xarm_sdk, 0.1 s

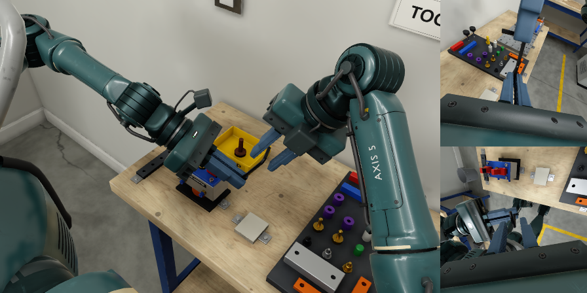R 427 -167 288, -18 48 -86, 27 -82 -51, 25. L 408 -129 223, 27 -82 -50, -95 -31 1, 4. Base. Camera 57 -368 707, 56 45 -69, 64 -77 2
right.set_servo_cartesian([427.0, -166.6, 287.9, -149.4, 0.9, 18.7])
right.set_gripper_position(195)
left.set_servo_cartesian([408.2, -129.2, 223.3, 178.8, -59.7, -70.8])
left.set_gripper_position(33)
base.move(0.0, 0.0, 0.0)

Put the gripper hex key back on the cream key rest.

right.set_servo_cartesian([429.6, -191.8, 313.2, -152.1, 0.8, 16.7])
right.set_gripper_position(466)
left.set_servo_cartesian([411.3, -131.9, 216.7, 179.2, -57.5, -68.6])
left.set_gripper_position(0)
base.move(-0.2, 0.0, 0.0)
